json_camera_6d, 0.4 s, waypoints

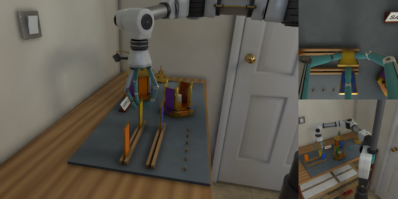R -35 19 813, -1 92 39, 67 -28 69, 34, tips 0 -23 200, 20 11 199, -20 12 200. Base. Camera 441, 2 -92 -38
{"arm": {"position": [-0.035, 0.019, 0.813], "rotation": [-0.745, -0.265, 0.612, 0.666, -0.281, 0.690], "gripper": 0.034, "thumb": [0.000, -0.023, 0.200], "index": [0.020, 0.011, 0.199], "middle": [-0.020, 0.012, 0.200]}, "base": [0.000, 0.000, 0.000]}

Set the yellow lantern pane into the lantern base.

{"arm": {"position": [-0.036, 0.049, 0.825], "rotation": [-0.747, -0.265, 0.610, 0.665, -0.278, 0.693], "gripper": 0.033, "thumb": [0.000, -0.023, 0.200], "index": [0.020, 0.012, 0.199], "middle": [-0.021, 0.012, 0.200]}, "base": [0.000, 0.000, 0.001]}
